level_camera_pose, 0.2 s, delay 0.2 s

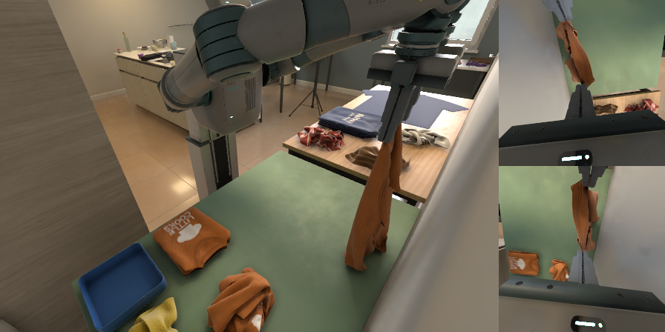R 295 246 455, 0 100 0, 72 0 -69, 2. L 397 248 573, 1 100 1, -72 0 70, 2. Base. Camera 699, -2 57 82, 100 4 0
R574562364500600500572500431002 L599562393501600501428500570002 B500500500

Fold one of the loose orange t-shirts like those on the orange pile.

R561569376500600501572501431000 L586570406500600501428500570000
